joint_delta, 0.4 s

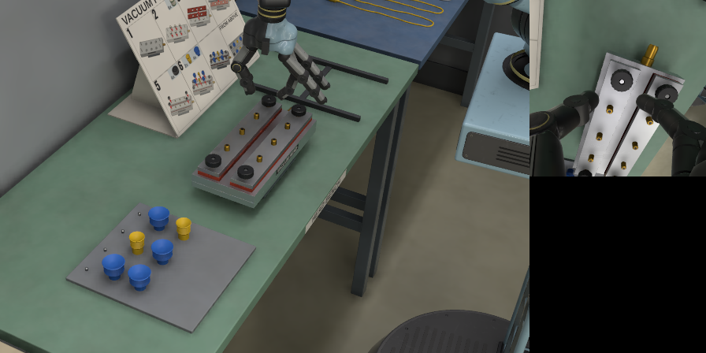R joints -37 52 -52 120 65 43 111, 618 -42 131, 1 0 -100, -98 -18 -1, 48, tips 0 -36 176, 30 125 157, 0 34 178, -30 125 156. Torso joints 663. Base. Camera 105 1472 1144, 25 -75 -62, -93 -35 5

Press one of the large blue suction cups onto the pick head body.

R401499499485480511564501t500499500i500500500m500500500r500500500 B500500500
